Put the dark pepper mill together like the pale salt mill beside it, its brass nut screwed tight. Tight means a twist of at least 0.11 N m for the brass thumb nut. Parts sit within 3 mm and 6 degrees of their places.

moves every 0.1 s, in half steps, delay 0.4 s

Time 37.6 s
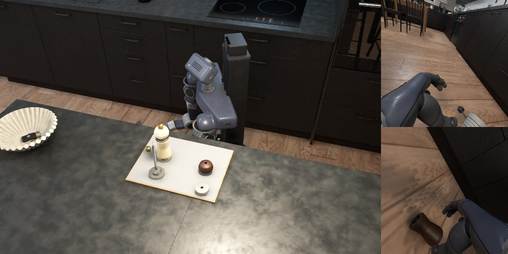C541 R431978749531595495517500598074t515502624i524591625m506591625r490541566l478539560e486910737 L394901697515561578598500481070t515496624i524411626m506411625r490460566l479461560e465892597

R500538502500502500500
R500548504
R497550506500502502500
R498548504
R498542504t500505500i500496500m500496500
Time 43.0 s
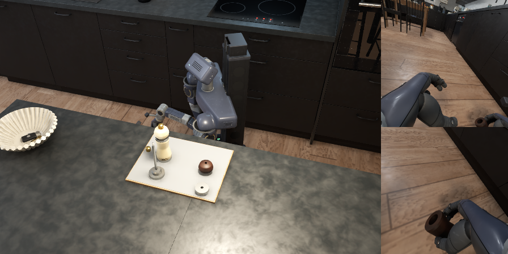C541 R421948752489591459461533586041t515519624i524575625m507575625r490542556l478542551e506909716 L394901697515561577598500481070t515496624i524411626m506411625r490460566l479461560e465892597

R481454506484480525500
R482454504484480523500
R482454504482480522500
R481454506482478524500
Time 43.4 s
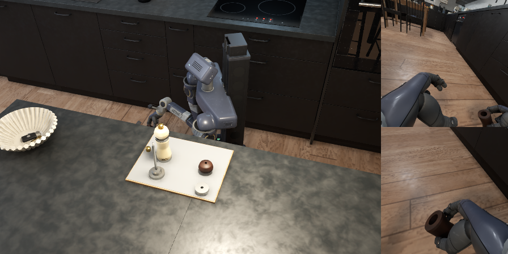C541 R416938753481582446441535573041t515519624i524575625m507575625r490542556l478542551e502910718 L394901697515561577598500481070t515496624i524411626m506411625r490460566l479461560e465892597

R481454506484478525500
R481454506484480523500
R479454506482480522500e482498546
R479454506482480524500
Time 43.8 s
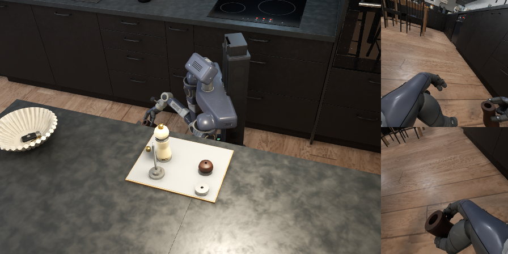C541 R412927754477570432425532558041t516519624i524575625m507574625r490543556l478542551e497911725 L394901697515561577598500481070t515496624i524411626m506411625r490460566l479461560e465892597

R482454504484480525500
R480454502484478523500
R480454504484478523500
R480456504484480523500
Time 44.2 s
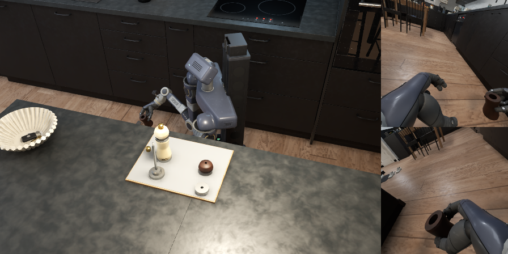C541 R407917755478556420412523541041t516519624i524575625m507574625r490543556l478542551e492911734 L394901697515561577598500481070t515496624i524411626m506411625r490460566l479461560e465892597

R482460504484482521500
R485464505486486517500
R492478501493492511500
hold
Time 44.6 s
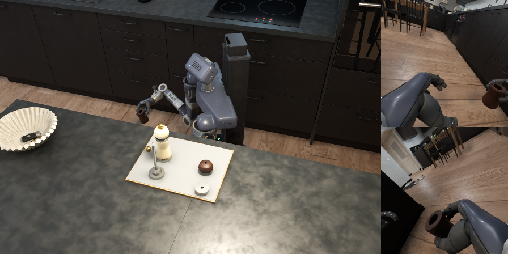C541 R403906755483541410403511523041t516519624i524575625m507574625r490543556l478542551e487909744 L394901697515562577598500481070t515496624i524411626m506411625r490460566l479461560e465892597

hold
hold
R502496500
R502492500e504494502 L500494498e500494500
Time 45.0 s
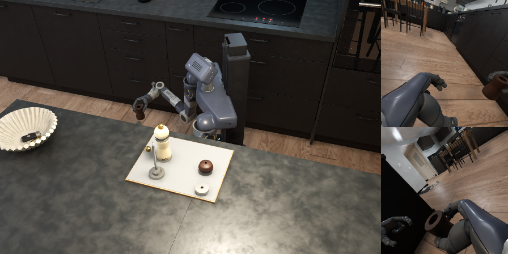C541 R400899756489531406401500511041t516519624i524575625m507574625r490543556l478542551e483907750 L394901697515562577598500481070t515496624i524411626m506411625r490460566l479461560e465892597

R502486498e504486502 L500486498e500486500
R500480498e500480500 L502478500e500480500
R500474498e500474500 L502474500e500474500
R502468500e500468500 L502468500e500468500
R502460500e500462500 L500462498e500462500
